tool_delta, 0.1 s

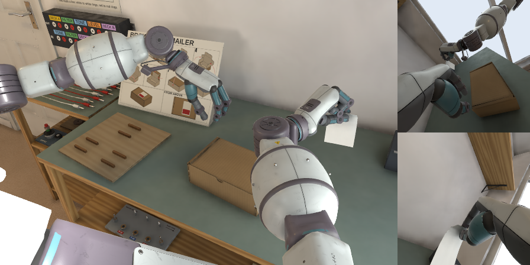R 351 500 731, 78 54 30, 43 -83 36, 0, tips 20 49 153, 25 65 153, 9 56 79. L 0 544 827, 17 98 -7, -90 18 40, 20, tips 22 -37 153, 30 -78 155, 6 -78 155. Base. Camera 710, -4 59 81, 100 6 0

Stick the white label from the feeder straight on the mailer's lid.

R519477459499499500500t501508497i501493497m500500501 L500500499500500500499t500501500i500500500m500500500 B500500500
